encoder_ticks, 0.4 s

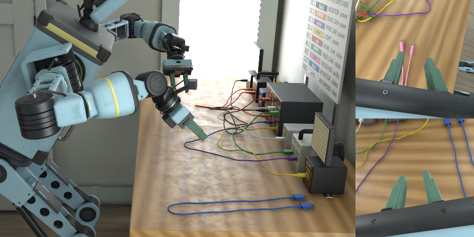R joints 136 96 -97 130 -105 57 27, 482 -413 154, 69 14 -71, 19 -98 0, 30. L joints 133 61 -102 122 -65 44 -29, 461 130 125, 11 -70 -71, -99 -17 0, 37. Torso joints 351. Base. Camera 319 -1799 679, 7 94 -33, 100 -6 4
3598,3142,949,3521,857,2691,2361,30,3560,2736,884,3433,1304,2549,1713,37,351,0,0,2048

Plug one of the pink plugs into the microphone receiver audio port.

3598,3141,949,3521,856,2691,2361,30,3538,2712,872,3429,1272,2519,1730,28,351,0,0,2048
